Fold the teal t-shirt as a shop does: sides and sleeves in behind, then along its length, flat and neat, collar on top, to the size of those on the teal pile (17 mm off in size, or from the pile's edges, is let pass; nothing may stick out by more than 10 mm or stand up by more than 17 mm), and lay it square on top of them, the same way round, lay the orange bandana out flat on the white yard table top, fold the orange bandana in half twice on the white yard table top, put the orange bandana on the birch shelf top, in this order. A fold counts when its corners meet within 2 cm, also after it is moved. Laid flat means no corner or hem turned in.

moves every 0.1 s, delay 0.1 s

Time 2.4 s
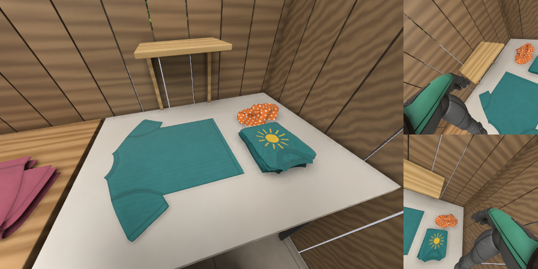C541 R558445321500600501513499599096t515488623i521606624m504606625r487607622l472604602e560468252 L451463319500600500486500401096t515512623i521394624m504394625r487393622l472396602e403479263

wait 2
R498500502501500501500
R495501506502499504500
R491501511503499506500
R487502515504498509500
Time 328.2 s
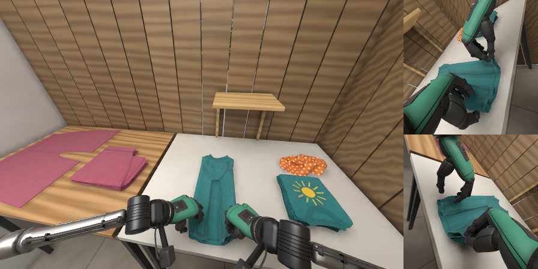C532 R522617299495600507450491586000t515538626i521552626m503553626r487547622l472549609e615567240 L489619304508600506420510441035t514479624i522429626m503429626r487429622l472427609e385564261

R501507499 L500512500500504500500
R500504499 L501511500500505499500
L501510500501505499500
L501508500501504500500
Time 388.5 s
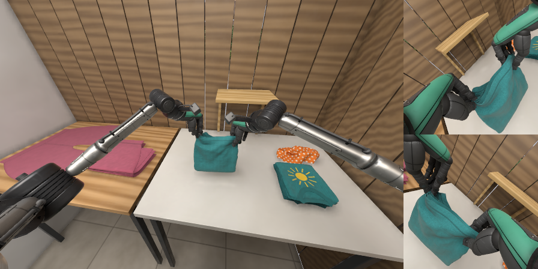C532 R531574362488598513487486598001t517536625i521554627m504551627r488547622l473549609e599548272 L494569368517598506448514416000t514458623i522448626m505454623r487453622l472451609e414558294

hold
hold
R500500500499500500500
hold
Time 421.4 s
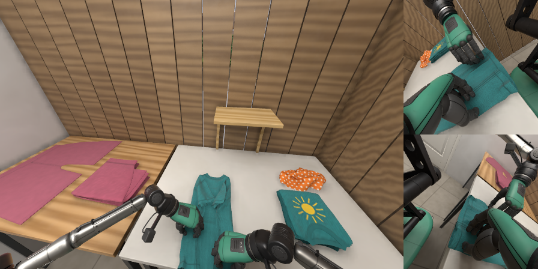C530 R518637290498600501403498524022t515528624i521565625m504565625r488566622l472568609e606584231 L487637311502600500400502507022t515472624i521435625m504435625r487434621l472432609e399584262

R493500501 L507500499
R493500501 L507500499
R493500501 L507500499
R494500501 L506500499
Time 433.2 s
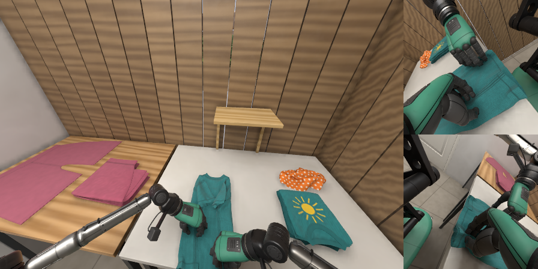C530 R516638290498600501403498524002t516541622i521557625m504559624r488556622l472558609e604586232 L490637312502600500400502507021t515471624i521436625m504435625r487437622l472435610e401585264

R499501500 L502503500t500495500i500505500m500504500r500505500l501506500
R498501501t504528484i498481492m501490496r500498500l500498500 Lt500495500i500505500m500504500r500505500l501506500
Rt504529484r500498500l500498500 L501503500t500494500i500505500m500504501r500505500l500506500
R498502501i498480491m501490496 L502503500t500493500i500505500m500504501r500505500l500506500
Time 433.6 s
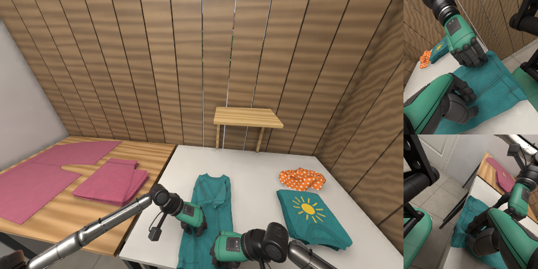C530 R516638290498600501403498524000t516543621i520558625m504557624r488554622l472556609e604586232 L491637313502600500400502507013t515469625i521442626m504440625r487443622l473442610e402585264

Ri501479491r500498500l501498500 Lt500492499i500506500m500505500r500505500l500506500
Rt505529484 Lt501498499i500506499m500506499r500505500l500506500
Lt501499499i500507499m500506499r500506500
Ri504478491m501490495 Li500507498m500506499r500505500
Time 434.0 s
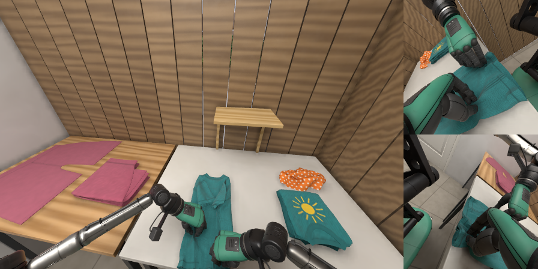C530 R516638291498600501403498524000t514543621i516558625m504556625r488552622l473554609e604586232 L491637313502600500400502507005t514466625i521447626m504445626r487449622l472450610e402585264

Lm500506500
Lm500506500
Lt501497499i500502499m500504499
Lt502482494i499508497m500504497
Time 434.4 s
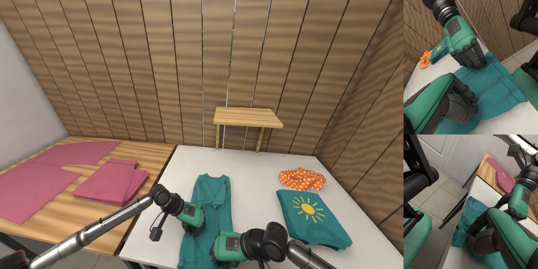C530 R516638291498600501403498524000t515543621i517558625m504556625r488552622l473553609e604586232 L491637312502600500400502507003t514468625i521450625m504450626r487453622l472451610e402586264

Lt504468487i498515494m501508495
Lt506459479i497521489m501511493
hold
R500500499 L499502500t506461480i498523489
R499497499 L499499500
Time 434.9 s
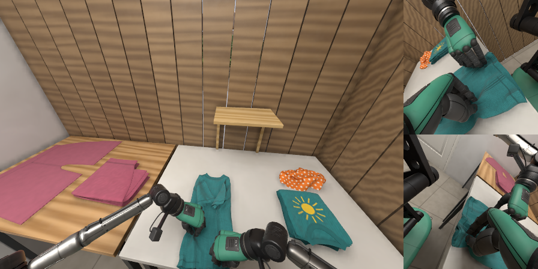C530 R516638291498600501403498524000t515543621i517558625m504556625r488552622l473553609e604586232 L491637312502600500400502507000t514463624i521449626m501450625r487453622l472451610e402586264

R499494500 L499495500i497524488
R499490500 L499491501t506461479i497524488m503512494
R500489500 L500489500
R499490500 L500490500
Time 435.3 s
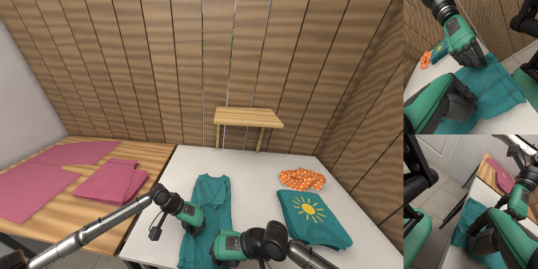C530 R515636290498600501403498524000t515543621i517558625m504556625r488552622l473553609e604586232 L491635312502600500400502507000t515463624i521449626m504450625r487453622l472451610e402585264

R499492500 L501493500t505461479
L500496500
hold
hold
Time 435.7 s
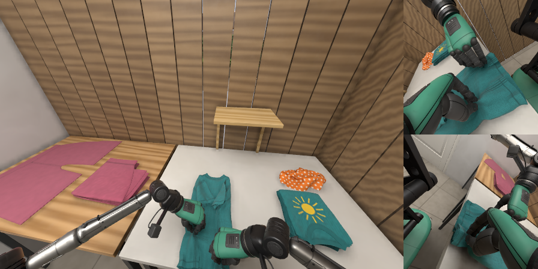C530 R515632290498600501403498524000t515544621i517558625m504556625r488552622l473553609e604585233 L491632312502600500400502507000t516463624i521449626m509450626r487453622l472451610e401584265

hold
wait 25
R498500500 L502500500
R495500501 L504501499
R493502501 L505503499
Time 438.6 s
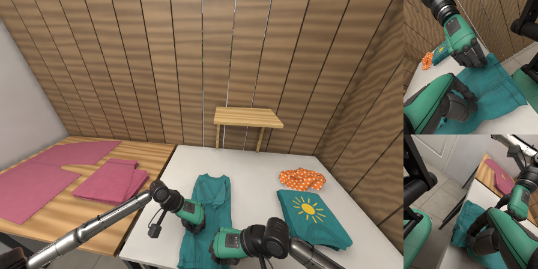C530 R515633290498600501403498524000t515544621i517559625m504556625r488552622l473553609e604585233 L492632312502600500400502507000t516463624i521449626m508450626r487453622l472451610e401584265

R493503501 L505504499
R494505501 L504505500
R496506500 L502505500
R498507500 L501506500
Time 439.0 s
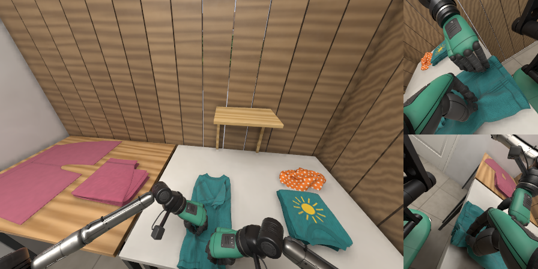C530 R512634291498600501403498524000t515544621i517559625m504556625r488552622l473553609e602587234 L493634312502600500400502507000t516463624i521449626m508450626r487453622l472451610e403585265

R500507500 L500506499
R500505500
hold
hold
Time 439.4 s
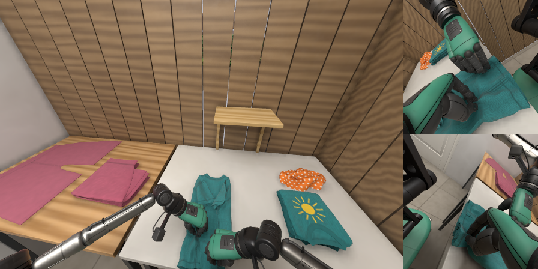C530 R512637291498600501403498524000t515544621i517559625m504556625r488552622l473553609e601588234 L494636312502600500400502507000t516463624i521449626m508450626r487453622l472451610e403586264

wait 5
R502500500
R505500499
R507500499
R508500499
R507500499
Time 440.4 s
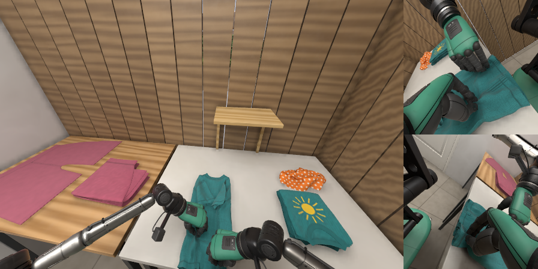C530 R513636290498600501403498524000t515544621i517559625m504556625r488552622l473553609e603587233 L494636312502600500400502507000t516463624i521449626m508450626r487453622l472451610e403586264

R506501499
hold
hold
hold
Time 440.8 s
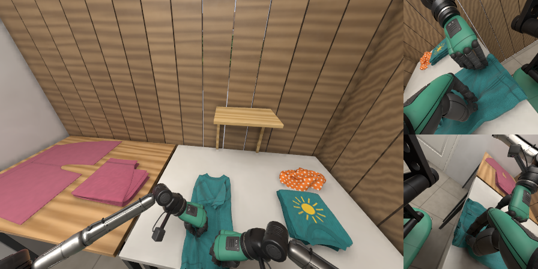C530 R516637290498600501403498524000t515544621i517559625m504556625r488552622l473553609e604586232 L493636312502600500400502507000t516463624i521449626m508450626r487453622l472451610e403586264

R501500500t505527486m500490496 L502500500t504463481i497523489m497512494
Rt503516493i503485494m500496498r499504500l499504501 L504500499t502475489i498513494m496504496r500494500l499495500
Rt501496501i504498499m500504500r500508499l499510501 L505500499t500496498i499496499m497494499r500488500l499488501
R501500499t500485503i503506500m501509501r500512500l500512500 L504500499t500508500i500489500m498487500r500485501l500484500
Rt499483503i502507500m500509501r500511500 Lt500511501i501484500m499486500r501491500
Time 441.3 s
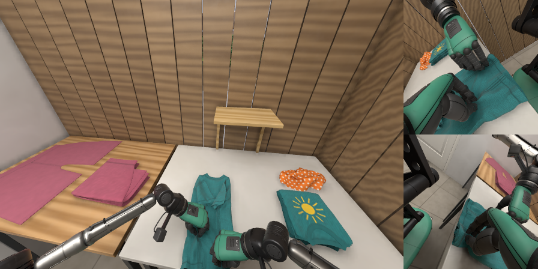C530 R516637290498600501403498524000t516543622i519559625m504557625r487555622l472558610e604586232 L495636312502600500400502507000t515462624i520446626m505447625r487448622l471446610e404586265

R501500500t499484502i501508500l500506499 L502500500t500513501i501488499m498489500r500492500l501495499
R501500500t499494501i500503500m500502500l500503500 Lt500505500i500496499m499496500l501496499
R502500500t499500500 Lt500501500
R502499500t500502500 L500499500m500501500
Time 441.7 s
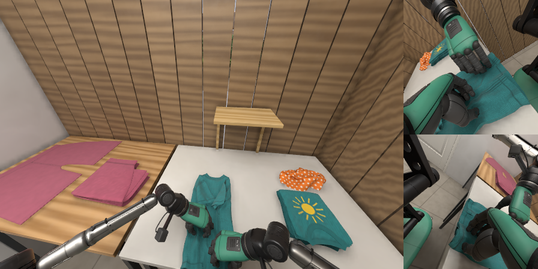C530 R516637290498600501403498524025t515526625i521566625m504566626r487566622l472567609e605585232 L496636312502600500400502507025t515473624i521433625m504433625r487435622l472435609e405587265

R502498500i500499500 L499497500t500498500i500499500r500501500l500501500
R502494499 L498494501t501493499i500501500m500501500r500504500l500504500
R502491499t500501500 L496491502t501490498i500503499m500502499
R501487500 L494487502
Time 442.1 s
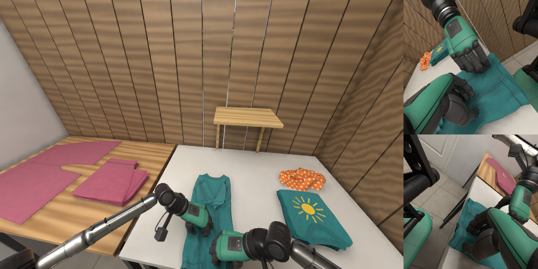C530 R517636290498600501403498524023t515528625i521565625m504566626r487566622l472568609e605585232 L495635312502600500400502507022t515470624i521434625m504434625r487436622l473434609e404586265

R501485500 L493484503t499505501i500500501m500500501r500497500l500496500
R502485500 L493484503m500499501
R502486499 L494485503
R502489500 L495488502
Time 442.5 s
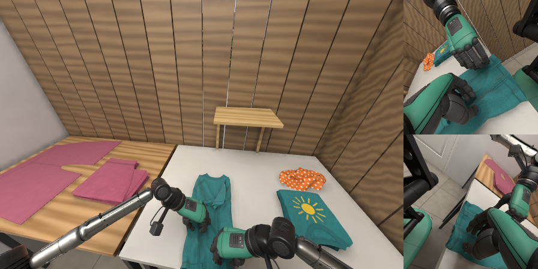C530 R518630290498600501403498524022t515528625i521565625m504566626r487566622l472568609e607583232 L493630313502600500400502507019t515469624i521435625m504435625r487436622l473433609e402584266

R501492500 L496491502
R500496500
hold
L500500500
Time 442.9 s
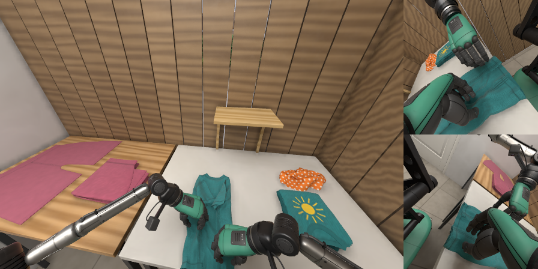C530 R518627290498600501403498524022t515528625i521565625m504566626r487566622l472568609e607582233 L491626313502600500400502507022t515471624i521435626m504435625r487435622l472432609e401583266

hold
hold
R502499505500501500500 L500499503500499500500
R503499511500504500500 L500499507500496500500
R505498519500507500500 L499498513500493500500
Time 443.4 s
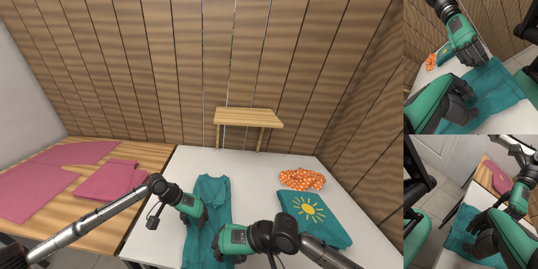C530 R519627291498600501403498525022t515528625i521565625m504566626r487566622l472568609e607582233 L491626314502600500400502506022t515471624i521435626m504435625r487435622l472432609e401583266

R506497524499509501500 L498498517500491499500
R508496531500511501500 L498497521500489499500
R508496535500513501500 L498497524500487499500
R509497537500514501500 L498496526500486499500
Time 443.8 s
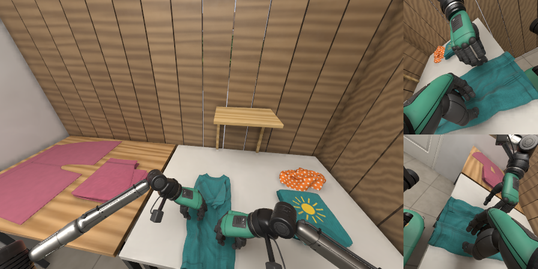C530 R521626301497600501408497538022t515528625i521565625m504566626r487566622l472568609e606583236 L490625321503600500400503492022t515471624i521435626m504435625r487435622l472432609e402583267

R510496538500514501500 L498496526500486499500
R510496538501514501500 L498497526500486499500
R509496537501514501500 L498497526500486498500
R509496537501514501500 L498497526500486498500
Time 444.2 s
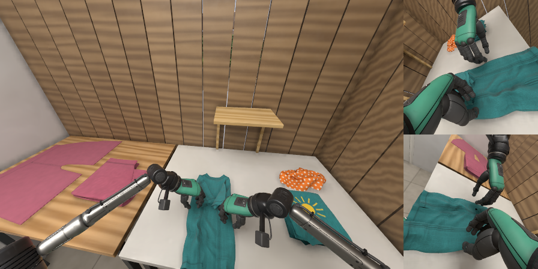C530 R525624317496600501417495556022t515528625i521565625m504566626r487566622l472568609e603584240 L489624332505600500404504473022t515471624i521435626m504435625r487435622l472432609e404583269

R509496537500514501500 L498496526500486499500
R510496538500514501500 L498496525500486499500
R510496536500514501500 L498497525500486499500
R508496533501512501500 L499497522500488499500
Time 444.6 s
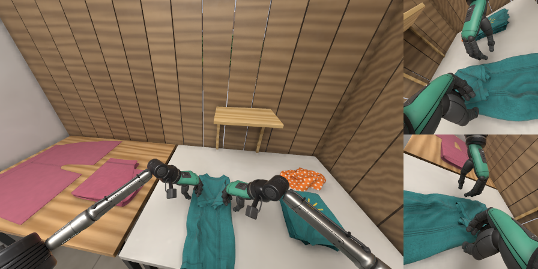C530 R529623332494600502430494571022t515528625i521565625m504566626r487566622l472568609e598585246 L489622342507600500411506454022t515471624i521435626m504435625r487435622l472432609e406584271

R506497528501511501500 L498497519500489499500
R505498521501508500500 L498498515501492500500
R504498515501506500500 L499498510501494500500
R502498508 L500499505
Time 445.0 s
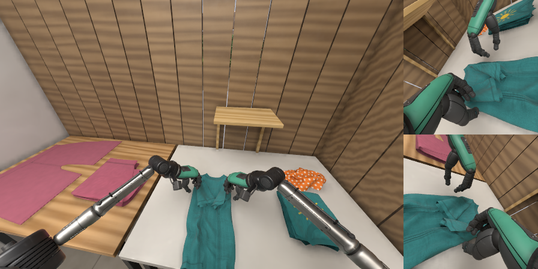C530 R531622342493600503440493580022t515528625i521565625m504566626r487566622l472568609e594586251 L488622350508600501418507443022t515471624i521435626m504435625r487435622l472432609e409585273

hold
R500500499500500500500
R500500499
hold
Rt500498500i500502500m500502500r500502500l500502500 L500500499t500502500i500498500m500498500r500498500l500498500
R500501498501498501500 L500501498500502499500
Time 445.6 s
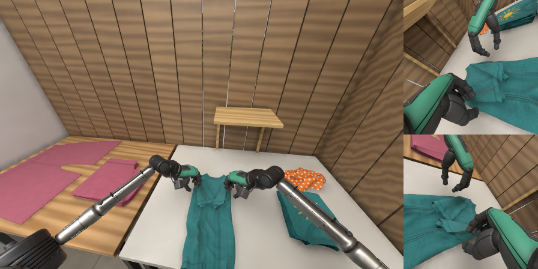C530 R531621344493600504441493581022t515528625i521565625m504566626r487566622l472568609e593586252 L488621351508600502419507441022t515472624i521435626m504435625r487434622l472432609e410585273

R500501497502496503500 L501502496500504498500
R500502495503494505500 L501503494501505498500
R500503495505492506500 L501504493502507497500
R500505494506491506500 L501506492502509497500
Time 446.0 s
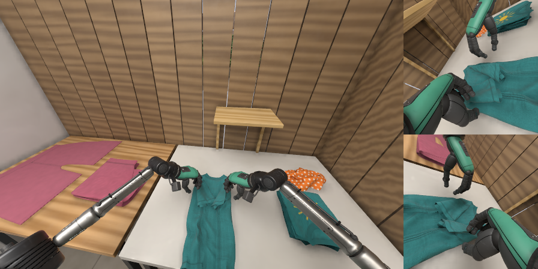C530 R531622342488599506437488577026t515527625i521567625m504568626r487568622l472570609e595586250 L488622349510599502417510446025t514473624i521433626m504433625r487433622l472430609e409585273

R501506494506490507500 L501508491502510496500
R500506494506489508500 L502508492502510496500
R501507494506489508500 L502509493502510496500
R500507495506489508500 L502509494502510496500
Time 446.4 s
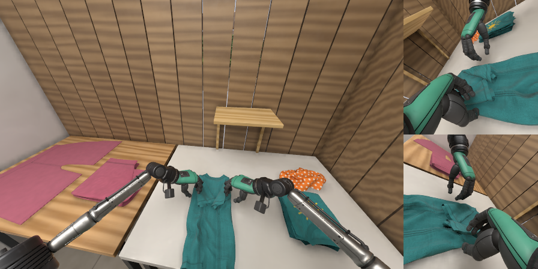C530 R531624340477597512428475565026t515526625i521567625m504568626r487568622l472570609e597586246 L489626346515599503410515458025t514473624i521433626m504433625r487433622l472430609e408585270

R499509497506489508500 L502510495502510496500
R497509498506489508500 L502511497502510496500
R494510498506489508500 L502513498501510496500
R491510500507489508500 L503514498501510496500
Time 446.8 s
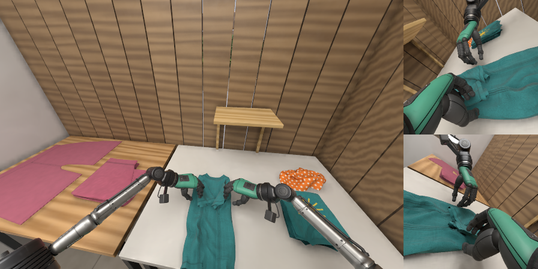C530 R530628339465592516423462551026t515526625i521567625m504568626r487568622l472570609e596588244 L490630344521598504407522472025t514473624i521433626m504433625r487433622l472430609e408587270

R488511501507489507500 L503512498502510496500
R488511502506489507500 L504509498502510496500
R489509502505489507500 L504506499502510496500
R490506502505491506500 L505504499502508496500
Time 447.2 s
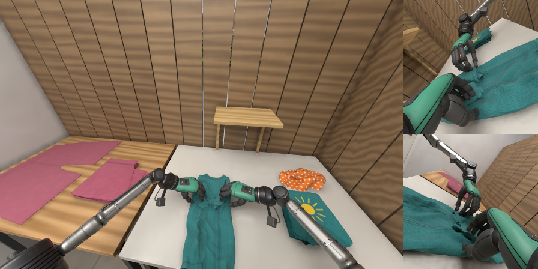C530 R525632340452586517421450535026t515526625i521567625m504568626r487568622l472570609e589592246 L492634343527596503405527486025t514473624i521433626m504433625r487433622l472430609e412588270

R492504501505493504500 L505502499501506497500
R494502500503495503500 L504501499501505499500
R497501500502497502500 L503500500
R498500500 L501500500500501500500
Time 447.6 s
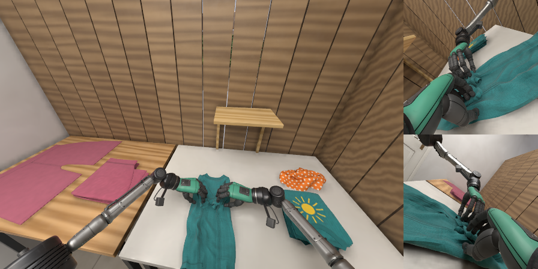C530 R521633340446582517421443525026t515526625i521567625m504568626r487568622l472570609e584593249 L494635343531595502405531495026t514473624i521433626m504433625r487433622l472430609e415589272

hold
hold
hold
Rt500506500i500496500m500495500r500495500l500495500 L501500500t500495500i500506500m500505500r500506500l500504500
R500501500m500494500 Ll500505500
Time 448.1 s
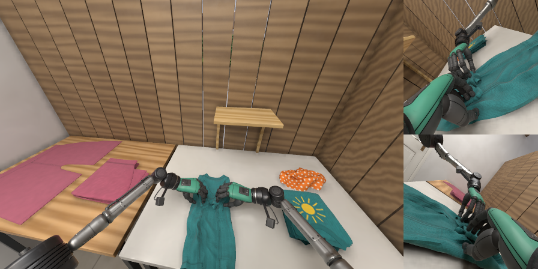C530 R521633340445582517422443524026t515527625i521567625m504568626r487568622l472570609e583594249 L494635343531595502405531495025t515473624i521433626m504433625r487433622l472430609e415589272

Rt500506500i500495500m500494500r500495500l500495500 L501500500t500495500i500507500m500505500r500506499l500505500
Rt500505500i500495500m500494500r500494500l500494500 L501500500t500495500i500507500m500506500r500507499l500505500
Rt500505500i500495500m500494500r500495500l500494500 Li500507500l500505500
Rt500505500i500495500m500494500r500494500l500494500 L501501500t500495500i500507499m500506500r500505500l500505500
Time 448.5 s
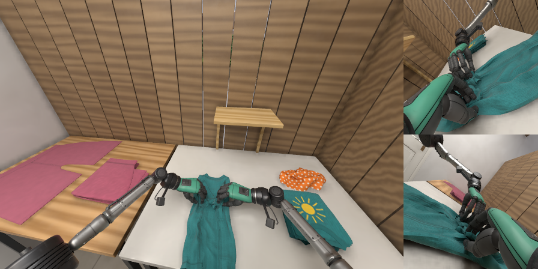C530 R521634340445582517422443524011t515534625i521561625m504560626r487560622l472562609e583594249 L494635343531595502405531495011t515467625i521442626m504440626r487441621l472437609e415589272

Rt500506500i500495500m500494500r500494500l500494500 L501501500t500495500i500508499m500506500r500505500l500505500
Rt500506499i500495500m500494499r500494500l500494500 Lt500494500i500507499m500506500r500505500l500505500
Rt500507499i500494500m500493499r500494500l500494500 Lt500493499i500506499m500506499r501505500l500505500
Rt500508499i500493499m500493499r500494500l500494500 Lt500492499i500505498m500507499r501505500l500505500
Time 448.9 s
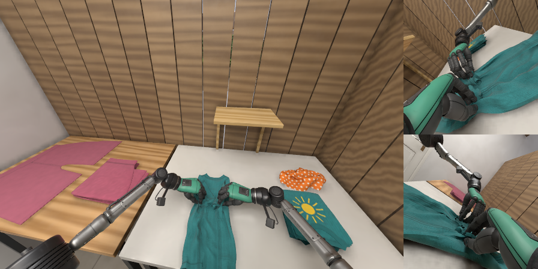C530 R521634340445582517422443524003t515537625i521556626m504554626r487553622l472555610e583594249 L495636343531595502405531495003t515465625i521448626m504446626r487447622l472443609e416589272

Rt500504499i500492499m500493499r500494500l501495500 Lt500496499m500507499r500505500l501505500
Ri500492498m500493498 Lt501487496i499506498m501504498l501506500
Rt502521493i499489496m501493496 Lt503472489i498514494m501507495
Rt504536485i498483493m501490494 Lt505459480i497521490m502511493
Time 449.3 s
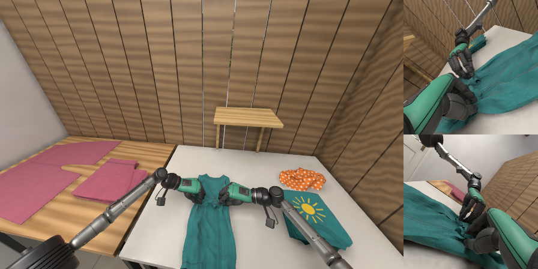C530 R521634340445582517422443524002t514534626i522552626m503551627r487547622l473549610e583594249 L495636343531595502405531495001t514464626i522449626m504448627r487452622l472450609e416589272

Rt506547476i497478489m502487492 Lt506457477i496523489m501513493
hold
Ri497476488m503485492 Li496524488
R501499501t506546476r501499499 L500499500t508460478
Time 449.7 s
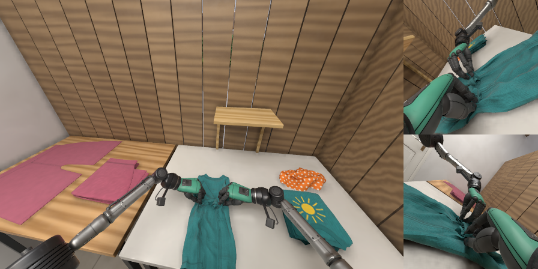C530 R521634340445582517422443524001t514537626i522553626m501552627r487548623l473549610e583594249 L495636343531595502405531495000t513460624i522450626m501449626r487453622l473451609e416589272

R504497502499500499500 L500498500m504512494
R509493502499500497500 L501496500
R513489503499500495500 L501495501
R516487503498500494500m497484491 L501493501
